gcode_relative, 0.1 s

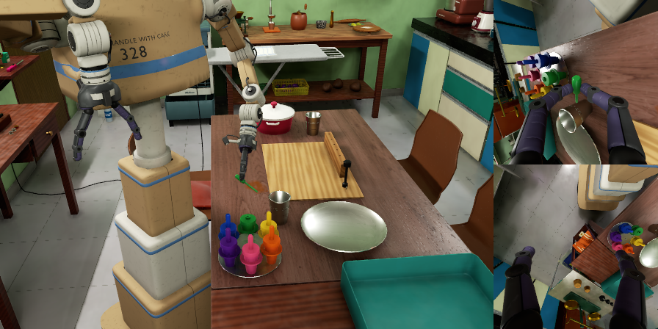R 309 -268 463, 0 0 -100, 0 100 0, 126, tips 0 -74 146, 0 74 147. L 204 221 134, 40 -56 -73, -55 49 -68, 9, tips 0 15 146, 0 -11 146. Base. Camera 1178 -628 882, -65 59 -48, 68 74 -2

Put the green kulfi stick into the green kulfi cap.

T2 G91 G1 X8.2 Y-5.9 Z5.2 A-3.1 B2.1 C3.5 S0.4
